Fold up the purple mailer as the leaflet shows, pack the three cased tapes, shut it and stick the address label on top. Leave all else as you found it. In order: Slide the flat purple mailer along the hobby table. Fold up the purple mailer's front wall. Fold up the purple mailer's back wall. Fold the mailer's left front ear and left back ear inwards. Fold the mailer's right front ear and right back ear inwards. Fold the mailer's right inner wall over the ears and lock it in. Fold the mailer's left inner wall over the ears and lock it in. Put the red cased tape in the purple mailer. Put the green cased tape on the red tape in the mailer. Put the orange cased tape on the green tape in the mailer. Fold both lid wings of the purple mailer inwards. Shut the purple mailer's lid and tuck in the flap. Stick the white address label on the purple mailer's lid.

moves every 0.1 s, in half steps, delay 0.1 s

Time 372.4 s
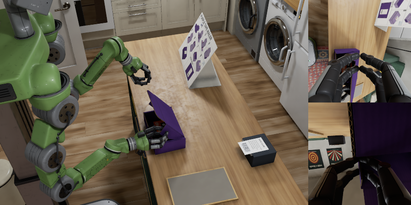C541 R500784514593507536464496593000t518493644i518505644m482507644r482494644e399760427 L480747570546588514585453523000t518508647i518492646m482492646r482507647e394739543

Re520502513 L550490410478516521500t500496500m500504500r500497500e567464512
Re518506511 L553494405473512520500t500492497i500510496m500510496r500489495e567464512
Re518510511 L552498403470510517500t500490495i500513494m500513494r500486493e560468510
L551500402472508516500t500496498i500506498m500506498r500494498e556474505
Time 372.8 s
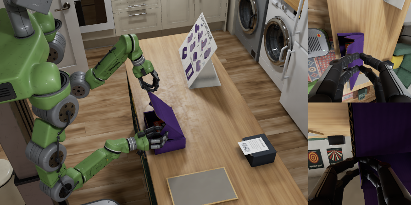C541 R500784514593507536464496593000t518493644i518505644m482507644r482495644e399760427 L490745550532594493593469520000t518505647i518494647m482494647r482505647e409731543

Re520504513 L548506401472506513500t500496498i500506498m500506498r500494498e545478504
L541514402474504512500e536488501
L533520408477504510500t500496498i500505497m500505497r500494497e527498500
L524520419480502507500t500497498r500495497e516506501
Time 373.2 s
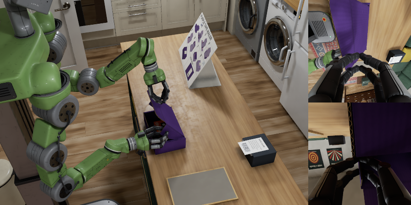C541 R500784514593507536464496593000t518493644i518505644m482507644r482494644e399760427 L499747529522594476596483520000t518506647i518493647m482493647r482506647e420727541

L501522442485500504500e491514504
L480522467493500500500r500495497e467518510
L482514486
L492506493
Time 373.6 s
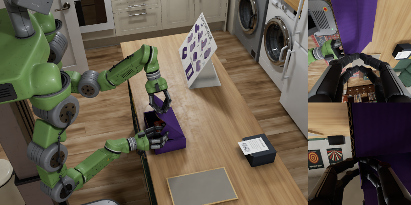C541 R500784514593507536464496593000t518493644i518505644m482507644r482494644e399761427 L497750521520593470597486521000t518506647i518493646m482493646r482506647e419729539

L500504497
hold
Lr500495498
Lm500504498
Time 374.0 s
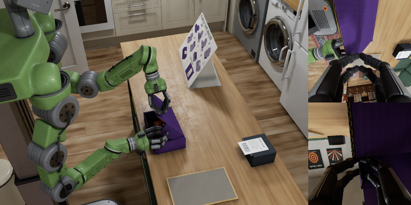C541 R500784514593507536464496593000t518493644i518505644m482507644r482494644e399761427 L497750521520593469597486521000t518506647i518493646m482493646r482506646e418729539

L500504497i500504498
L503506498
Lt500497498
hold
Rt501522487r499533478
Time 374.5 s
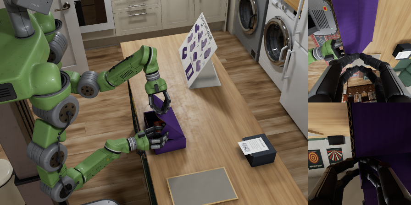C541 R500784514593507536464496593000t518493644i518505644m482507644r482494644e399761427 L497751521520593469597486521000t518506646i518493646m482493646r482506646e419729539

hold
L496504495r500496498
L484508492498500501500m500504498
L476512491
L473518490t500497499i500503499
L473524490
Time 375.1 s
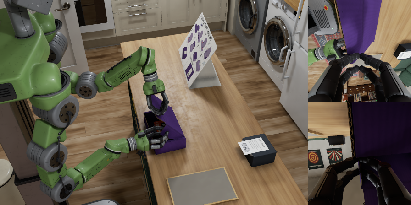C541 R500784514593507536464496593000t519493644i518505644m482507644r482494644e399761427 L494752520520593469597486521000t518506646i518494646m482493646r482506646e416731539

L474530489t500497498
L476534491t500497498
L482540493
L486544495t500496498i500499500
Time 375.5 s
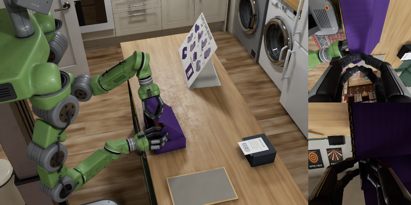C541 R500784514593507536464496593000t519492644i518505644m482507644r482495643e399761427 L489757519521593469597486521000t518508646i518497645m482493646r482506646e409736539

L492544496t500496498
L495542496t500496498m500503498
L498538497t501486493i500514492m500518490r500482490
L500532497t501476486i500531479m500533478r500467477
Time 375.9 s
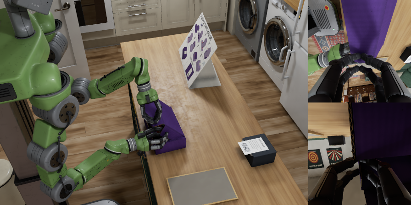C541 R500785514593506536464497593000t519492644i518505644m482506644r482494643e399761427 L487764518521593469597486521000t518507645i518494645m482493646r482506646e407739540

L503522498t501471481i500539469m500540469r500460467
L500510497i500539470m500540470r500460469
L499496496i500540470r500460469
L498484497t500473482
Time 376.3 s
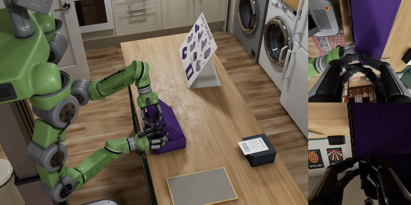C541 R500784514593507536464496593000t519493644i518505644m482506644r482494644e399761427 L487767518520593469597486521000t518503644i518494645m482495645r482504645e406740540

L498474497t500475484i500538473m500537473r500463472
L500476497t500481489i500530481m500529481r500470480
L502488496t500482490i500530482m500528482r500471481
Rt500523486r500533477 Lt500473482i500540470m500539470r500461469
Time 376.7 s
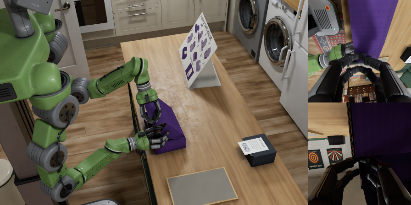C541 R500784515593507536464496593000t519493644i518505644m482506644r482494644e399761427 L487762518520593469597486521000t518503644i518494645m482495645r482504645e407738540

Lt500472481i500540469r500460468
hold
Rt500514493i500479487m500477486r500520489 Lm500540470r500460469
Rt500501499i500498499m500497499r500502499 Li500541469
Rt500499500i500501500m500501500r500499500 Lt500474483i500538472m500537473r500462471
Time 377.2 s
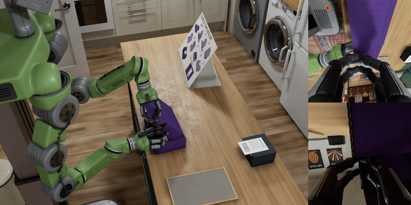C541 R500784514593507536464496593000t518492644i518506644m482507644r482494644e399761427 L487762518520593469597486521000t518503644i518494645m482495645r482504645e407737540

Rt500499500i500501500m500501500r500499500 Lt500480488i500531481m500529481r500470480
Rt500499500i500501500m500501500r500499500 Lt500487493i500522488m500521488r500478487
Rt500498500i500502500m500501500r500498500 Lt500494496i500512494m500511494r500488493
Rt500493500i500509500m500507500r500492500 Lt500501500i500502500m500501500r500498499
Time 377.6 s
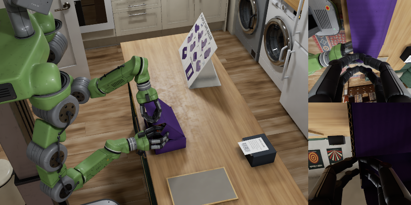C541 R500784514593507536464496593003t518489645i518508645m482509645r482491645e399761427 L487762518520593469597486521000t518504645i518494645m482494645r482505645e407737540

Rt500491501i500510501m500508501r500489501 Lt500501499i500501500m500501499r500499499
Rr500492502 Lm500501499
Rt500498501i500505501m500504501
Rt500500501i500503501m500503501
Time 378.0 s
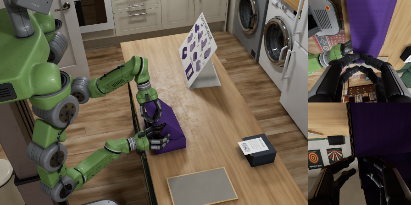C541 R500784514593507536464496593020t518481646i518517646m482517646r482481646e399761427 L487762518520593469597486521000t518507645i518494646m482493645r482506646e407737540

Ri500502501
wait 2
R491502492 Lr500497499
R472500483
R462496473500500503500t500501500i500499500 Lm500503499
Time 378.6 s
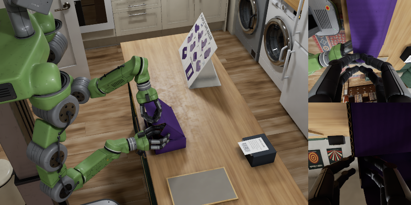C541 R498784514593507536464496593022t518481647i518519646m482519646r482481646e399760424 L487762518520593469597486521000t518507645i518494646m482493645r482506646e407737540

R465494466496502511500
R480492457490502520500t500502500i500498500m500498500r500502500
R506490451484504532500t500508497i500489496m500489496r500512496
R523488448483504540500t500503500i500497500m500497500r500503500
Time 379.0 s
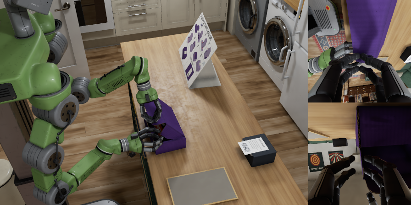C541 R492782506592520534466497594018t518483647i518517646m482518646r482482646e393754418 L487762518520593469597486521000t518507645i518494646m482493645r482506646e407737540

R530488453484502545500t500506498i500492497m500492497r500508497
R536492465488498547500t500505499i500494498m500494498r500506498 L502502499t500498500m500502499
R547500482496494548500t500499501i500501501m500501501r500499501 L503502500t500502500i500498500m500499500r500501500
R556504498506492548500t500504498i500493498m500493498r500507498 L507500502500498497500t500508501i500492501m500493501r500508501
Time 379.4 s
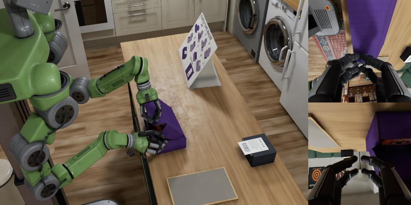C541 R499780498581551530468495595002t518490644i518508643m482509643r482492643e390751429 L487761518520593469597486521000t518507645i518494646m482493645r482506646e407737540

R562506509513492548500t500497502i500505503m500505503r500496503 L508500504t500509501i500490501m500491501r500510501
R565506513518490547500t500500501i500500501m500500501r500500501 L507500502t500508501i500489502m500491501r500510501
R566508515518490547500t500506498i500492497m500492497r500508497 L507500500499498498500i500491501
R564508515516492545500t500499501i500502501m500502501r500498501 L506500501t500504500i500491501m500496500r500505500
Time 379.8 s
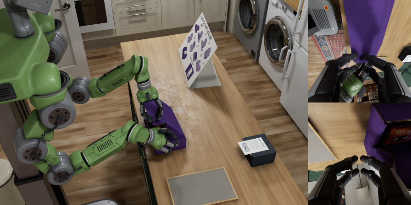C541 R512782501558571540468475591005t518489646i518510645m482510645r482491645e409752445 L488761520522593469596485522015t518517646i518486646m482484646r482516647e408737540

R562508513516492545500t500505499i500494498m500494498r500507498 L506500501500498497500t500502500i500492501
R561512514516490545500t500498502i500504503m500503503r500497503 L504498502500498497500t500503500i500492501m500496500r500504500
R557518522515488544500t500503501i500499502m500499502r500501502 L504498502m500497500
R548528537515484544500t500503501i500499502m500498502r500502502 L504500502499498498500t500504500i500493500m500496500r500504500
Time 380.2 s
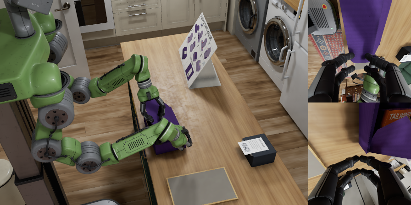C541 R525784506529580553474453585000t518491646i518508646m482509646r482493646e437747452 L489760521524592469596483524026t518520646i518478647m482480646r482520647e408737540

R540540550516482541500t500505500i500496500m500495500r500504500e620448537 L507500502500498497500e488506511
R530546560515480536500t500507497i500490495m500489495r500511495 L505500504t500504500i500494500m500496500r500504500
R518546567513480530500t500518490i500474485m500474485r500526484 L504500502499500498500
R504538565510486523500t500514493i500479489m500479489r500522489 L504500502499498498500t500504500i500495500m500496500r500504500
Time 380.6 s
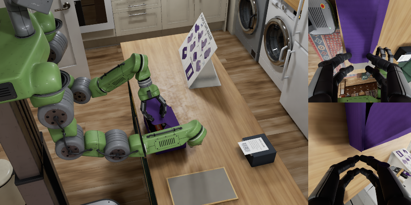C541 R532791516501578563478439576000t518494647i518507647m482507647r482494647e457739456 L491759522525592469595482524035t518524646i518472647m482477646r482523647e408738540

R489528558506494511500t500506497i500490496m500490495r500510495 L504500502500498497500
R476520545t500502499i500495498m500496498r500505498 L503498500500498497500t500504500i500495500m500495500r500505500
R473514528t500502499i500496498r500505498 L503498500i500497500
R478508514r500505498 L503498500500500497500i500498500
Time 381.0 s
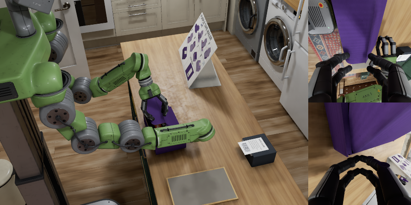C541 R530797529488574566480433571000t518495646i518506646m482506647r482495647e466735462 L492759523527591469595481526044t518528646i518468646m482472646r482528647e408738540

R490506503500500500500t500502498m500495498 Lm500499500
R499504498r500504497 Li500501500
hold
Rr500504498 Li500502500
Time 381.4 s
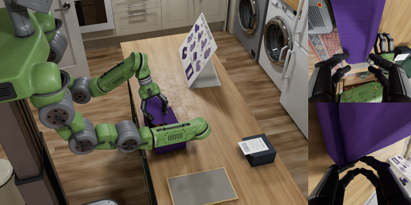C541 R527797532488574566480433572000t518494646i518506646m482507647r482494647e464736463 L492758523528591469594479526047t518529646i518466646m482470647r482530647e408738541

Rm500496498 Li500503500
L496512495501500494500
L492532493505498486500i500503500
L488546491506498478500
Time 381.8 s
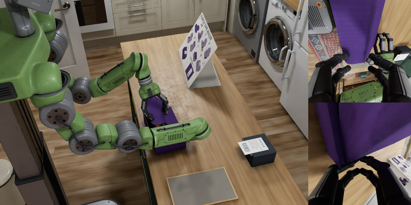C541 R528798532488574566480433572000t518493646i518506646m482507646r482494646e464736463 L492759523530590469594478526045t518529646i518468646m482470647r482530647e407739541

L488548491507500472500
L490546493508500471500i500501501
L494544495508500471500i500500501
L499540496508500474500
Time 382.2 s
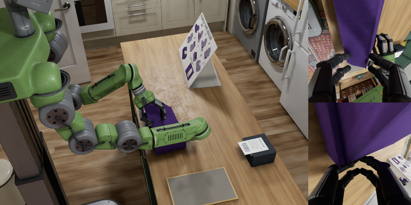C541 R527797532488574566480433572000t518493646i518506646m482507646r482494646e464736463 L490769523548584474587458525043t518530646i518470646m482470647r482530647e391751541

Ri500497499 L502536496506500475500
L502530496506500481500
Rr500504498 L500524497505500486500
L500522497503500490500
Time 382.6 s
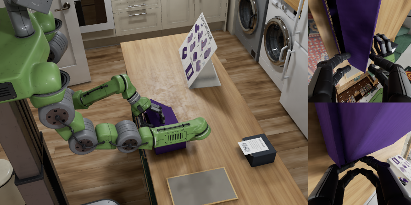C541 R527798532488574566480433572000t518493646i518506646m482507646r482494646e464736463 L490774523560577478580444522043t518530646i518470647m482470647r482530647e382754542

L502520496502500493500
L502516496t501500501
hold
Rm500497498
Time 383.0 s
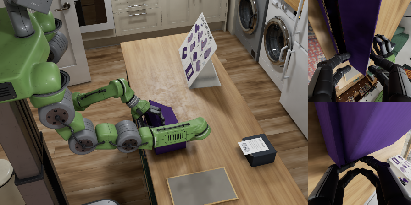C541 R527798532488574566480433572000t518493646i518506646m482507646r482494646e464736463 L491777523563575479577441522045t518531647i518470647m482470647r482530647e380755543

L502506496t500498500
hold
L501508494499500498500t500498499
L501512494500500497500t500498499
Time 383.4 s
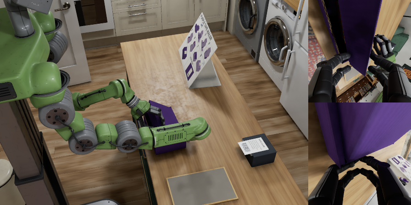C541 R528798532488574566480433572000t518493646i518506646m482507646r482494646e464736463 L491777523563575479577440522045t519531647i518470647m482470647r482530647e380755543

L501514494
L501516494t500498499
L499516496
L499518496t500498500
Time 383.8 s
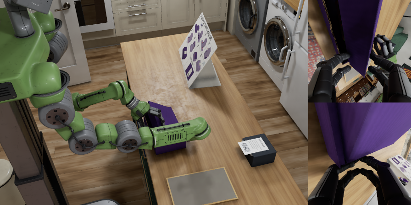C541 R527798532488574566480433572000t518493646i518506646m482507646r482494646e464736463 L490779523564574479577439522045t519530646i518469647m482470647r482530647e379756543

L501518494500500503500i500502500
L502518496499500506500
L502518496498500507500
L505520496496500511500t500497500i500503500
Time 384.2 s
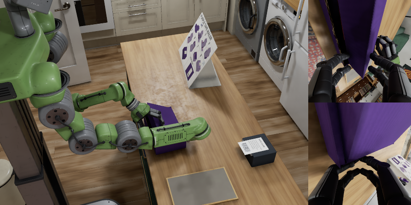C541 R527798532488574566480433572000t518493646i518506646m482507646r482494646e464736463 L490781523563575479578441522046t519531647i518468647m482470647r482530647e379756543

L506518498495500516500i500504499
L508518497494500519500i500505499
L505518496494500525500i500507499
L502518496491500534500i500508499
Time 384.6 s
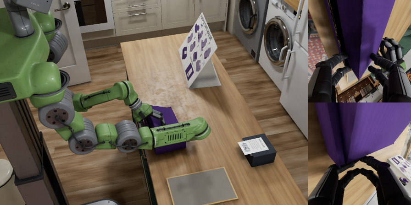C541 R527797532488574566480433572000t518493646i518506646m482507646r482494646e464736463 L491784523555580476583449524049t518531647i518466647m482470647r482530647e384755542

L499516496488500541500t500497500i500509498
L499516496488502547500i500509498
L499516496488502547500i500509498
L499516496488500541500
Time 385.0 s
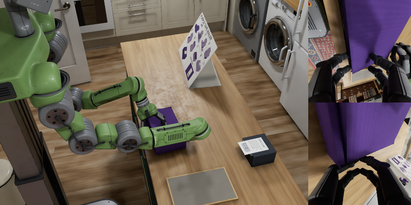C541 R528798532488574566480433572000t518493646i518506646m482507646r482494646e464736463 L490787523528591469594480527045t518531647i518469646m482470647r482530647e401750541

Rt500502499 L500514497489500536500
L500512497492502529500i500503500
L500508497494500519500i500499501
L498508497498500511500i500497501
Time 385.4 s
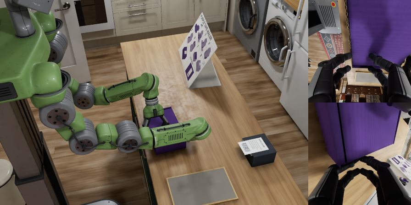C541 R528798532488574566480433572000t518493646i518506646m482507646r482494646e464736463 L490789522507592462596504527038t518529647i518475646m482470647r482530647e412746541

Li500496501
Li500496500
hold
R503494490 L495502496t501499500
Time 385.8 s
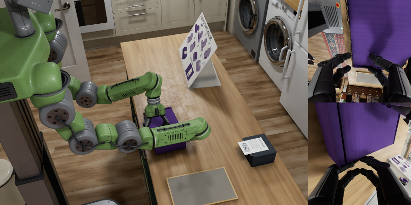C541 R528798532488574566480433572000t518493646i518506646m482507646r482494646e464736463 L490789522504592462596506527042t518529647i518471647m482470647r482530647e412745541

R510478480 L493482498
R509460466498502497500m500497499r500502499 L490460507502500496500t501498500i500503500m500503500r500497500
R498448451494504495500t500499500i500501500m500501500r500498500 L485444526508500487500t499500500i500502500m500502500r500498500
R480444437490504490500t500493500i500507500m500508500r500491500 L476448545513498480500t500498500i500503500m500503500r500496500
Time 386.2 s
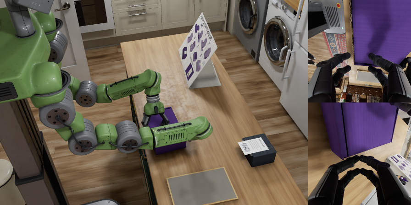C541 R529793528489575565480434572000t518493646i518506646m482507646r482494646e463735461 L489785524505593463596506527042t519528647i518470646m482470647r482530647e411744542

R460444430484506485500t500491501i500510501m500510501r500489501 L473462560516498475500t500494499i500507499m500507499r500492498
R447444427480508483500t500493501i500508501m500508501r500492501 L472472569518500471500t500498500i500501500m500501500r500498500
R445446426480506483500t500493500i500508500m500508500r500492500 L474476572520500470500t500496499i500505499m500506499r500494499
R451454434482506486500t500495500i500506500m500505500 L478480567520498473500t500489497i500515496m500516496r500484496
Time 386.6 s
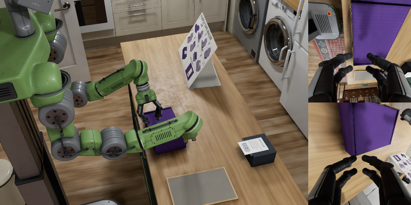C541 R521779512503583555477447581014t518484647i518515647m482516647r482484647e444737453 L483774539526593474594482527033t518524646i518475646m482475646r482524646e396747543

R463466448484506489500t500495500i500505500m500505500r500495500 L484486552514498479500t500500501i500500501m500501500r500499500
R478480464491502494500t500498500m500502500 L490492533510500487500t500493498i500510497m500510497r500490497
R491492482496500498500r500499500 L495498514506500495500t500505501i500494502m500493502r500508502
R500500493 Lt500503501r500506502
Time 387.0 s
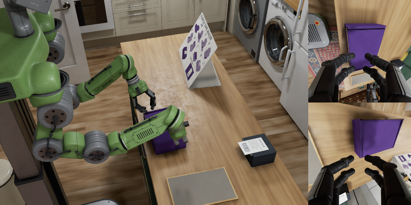C541 R514772502512587547476456587025t518479647i518520647m482521646r482479647e435737451 L480771550538591483591466525018t518518645i518483644m482484644r482515644e390749542

R499504496
Rt500501500i500499500m500499500r500501500 Lt500502501
B502503501
B509512505
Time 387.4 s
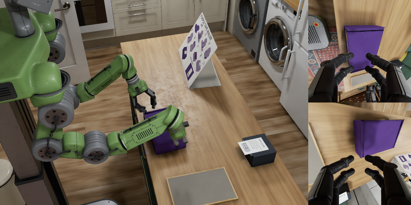C541 R514772502511588547476456587024t518480646i518520647m482520646r482480646e435737452 L480771550538591484591466525029t519522647i518478646m482478646r482522647e390749543

B518524510
L505506506500500500500 B525535515
B529541517
B529541517
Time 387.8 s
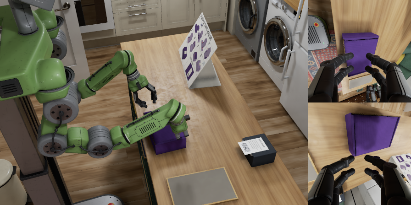C541 R517771515510587548473456586023t518480646i518520647m482520646r482480646e440737464 L482770561539591485590466528029t519523647i518478646m482477646r482523647e392749553

B525535515
B517523510
B507510504
hold
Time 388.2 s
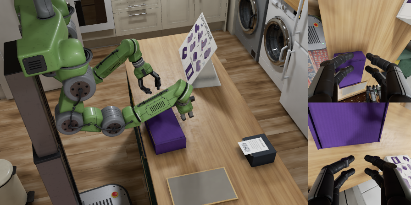C541 R523773543508588547470457585023t518480646i518520647m482520646r482480646e447737484 L486772588539591486589467532029t519523647i518478646m482477646r482523647e395749571

hold
hold
hold
hold
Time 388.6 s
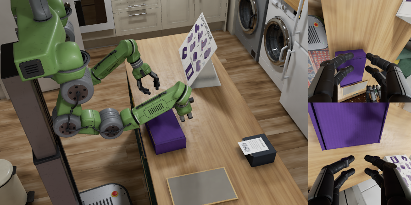C541 R522772538508587548470456585023t518480646i518520647m482520646r482480646e448737483 L485770583540591487589466531029t519523647i518478646m482477646r482523647e396749571

hold
hold
hold
hold
